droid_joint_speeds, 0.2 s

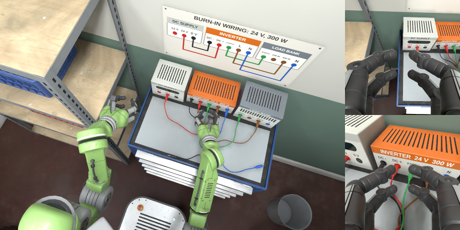R joints -4 -27 63 78 31 -62 90, 640 -112 109, 86 26 -45, 30 -95 3, 18, tips 18 -17 147, 18 17 146, -18 17 146, -18 -17 146. L joints -2 -29 93 94 51 -138 144, 506 188 315, 77 0 -64, 0 -100 0, 18, tips 18 17 146, 18 -17 146, -18 -17 146, -18 17 146. Torso joints 766. Base. Camera 210 -77 1141, 35 10 -93, 30 -95 1

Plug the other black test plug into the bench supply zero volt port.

[0.53, 0.00, 0.09, -0.04, 1.65, -0.91, -1.11, 0.85, 0.000, 0.000, 0.000, 0.000, 0.000, 0.000, 0.000, 0.000, 0.000, 0.000, 0.000, 0.000, 0.00, 0.00, 0.00, 0.00, 0.00, 0.00, 0.00, 0.86, 0.000, 0.000, 0.000, 0.000, 0.000, 0.000, 0.000, 0.000, 0.000, 0.000, 0.000, 0.000, 0.000, 0.000, 0.000, 0.00]
